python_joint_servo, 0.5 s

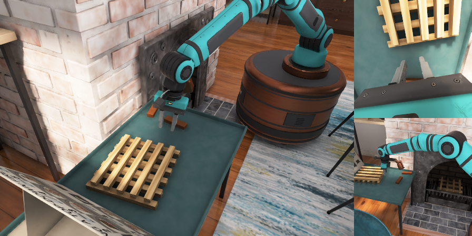R joints 91 55 59 -2 57 145, 37 -1070 535, -2 -15 -99, -82 -56 10, 34. Base. Camera 574 -1521 1100, -58 54 -60, 66 75 3
arm.servo_j([1.586, 0.962, 1.032, -0.028, 0.991, 2.536])
arm.gripper.move(0.034)
base.move(0.000, 0.000, 0.000)

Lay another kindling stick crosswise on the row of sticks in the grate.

arm.servo_j([1.581, 1.104, 0.776, 0.159, 1.031, 2.534])
